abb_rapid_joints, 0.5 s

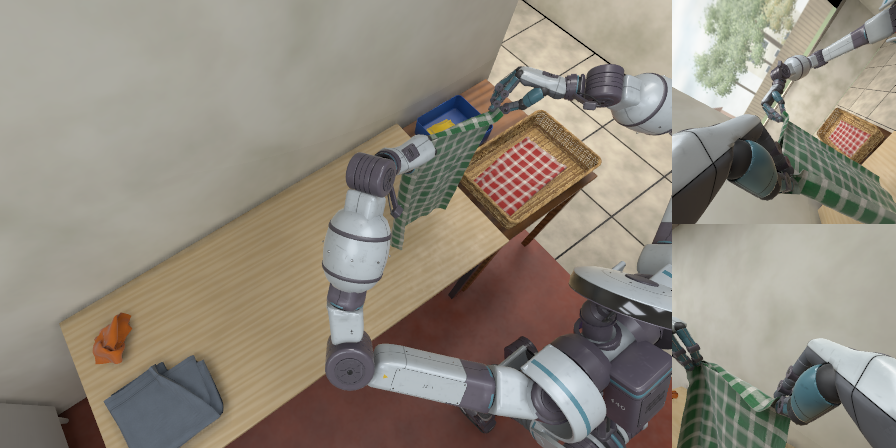R joints 150 65 -84 112 94 -43 52, 706 -158 586, 28 63 -73, 87 15 47, 0, tips 21 48 153, 31 62 155, 6 59 154. L joints 132 48 -55 92 121 -75 -45, 709 140 592, 40 -32 -86, 9 95 -31, 0, tips 21 -46 155, 30 -64 155, 9 -63 155. Torso joints 376. Base. Camera 291 626 1500, 37 -22 -90, -57 -82 -4
T_ROB_R: MoveAbsJ [149.9,65.1,-84.4,112.4,94.1,-43.3,51.6], vmax, fine, tool0;
T_ROB_R: g_MoveTo 0.0;
T_ROB_R: Set_thumb [20.8,48.4,153.4];
T_ROB_R: Set_index [30.7,62.4,154.9];
T_ROB_R: Set_middle [6.2,59.1,154.0];
T_ROB_L: MoveAbsJ [131.5,48.1,-55.2,91.9,120.6,-74.7,-44.9], vmax, fine, tool0;
T_ROB_L: g_MoveTo 0.0;
T_ROB_L: Set_thumb [21.5,-46.0,154.5];
T_ROB_L: Set_index [30.5,-63.9,155.3];
T_ROB_L: Set_middle [8.8,-63.0,155.5];
Set_torso [376.3];
Set_base [0.0,0.0,0.0];

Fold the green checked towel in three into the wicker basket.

T_ROB_R: MoveAbsJ [149.9,65.1,-84.4,112.4,94.2,-43.4,51.4], vmax, fine, tool0;
T_ROB_R: Set_thumb [25.7,84.8,136.3];
T_ROB_R: Set_index [27.8,36.7,142.4];
T_ROB_R: Set_middle [7.0,48.9,148.0];
T_ROB_L: MoveAbsJ [131.6,48.2,-55.2,92.0,120.5,-74.7,-44.8], vmax, fine, tool0;
T_ROB_L: g_MoveTo 0.2;
T_ROB_L: Set_thumb [25.8,-87.1,135.4];
T_ROB_L: Set_index [28.3,-36.4,141.9];
T_ROB_L: Set_middle [7.3,-48.6,147.0];
Set_base [0.0,-0.1,0.0];
